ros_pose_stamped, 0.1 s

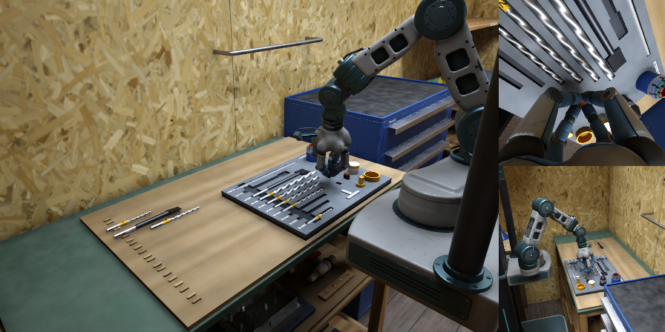R 404 -109 81, 15 -20 -97, 4 -98 21, 6, tips 0 -12 157, 14 0 158, 0 12 157, -15 0 158. Base. Camera -178 757 567, 67 -62 -42, -69 -73 -3
pose: {position: {x: 0.4042, y: -0.1089, z: 0.0808}, orientation: {x: 0.992, y: 0.030, z: 0.073, w: 0.103}}
gripper: {position: 0.0057}
thumb: {thumb_x: 0.0000, thumb_y: -0.0123, thumb_z: 0.1565}
index: {index_x: 0.0139, index_y: 0.0000, index_z: 0.1580}
middle: {middle_x: 0.0000, middle_y: 0.0124, middle_z: 0.1571}
ring: {ring_x: -0.0155, ring_y: 0.0000, ring_z: 0.1577}
base: {forward: 0.0000, left: 0.0000, turn_left: 0.000}

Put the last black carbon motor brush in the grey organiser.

pose: {position: {x: 0.3819, y: -0.1268, z: 0.0718}, orientation: {x: 0.991, y: 0.004, z: 0.072, w: 0.108}}
gripper: {position: 0.0000}
thumb: {thumb_x: 0.0000, thumb_y: -0.0020, thumb_z: 0.1506}
index: {index_x: -0.0063, index_y: 0.0000, index_z: 0.1462}
middle: {middle_x: 0.0000, middle_y: -0.0047, middle_z: 0.1469}
ring: {ring_x: 0.0038, ring_y: 0.0000, ring_z: 0.1471}
